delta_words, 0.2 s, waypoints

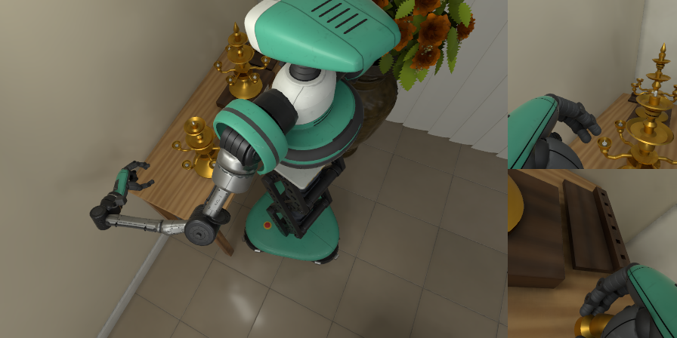R 62 1246 1191, 0 100 -1, -51 1 86, 21, tips 16 24 124, 24 58 124, 6 63 126, -10 42 56, -22 42 51. L -468 967 476, 56 67 48, 35 34 -87, 43, tips 15 -17 124, 24 -76 126, 7 -75 126, -10 -40 66, -21 -39 60. Base. Camera 2022, -8 89 44, 100 9 0

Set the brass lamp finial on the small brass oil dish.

R up 1 close 15t500519495i499495499m499486493r500502499l501500500 L right 0 open 1t500500500i500500500r500500500l500500500 B500500500
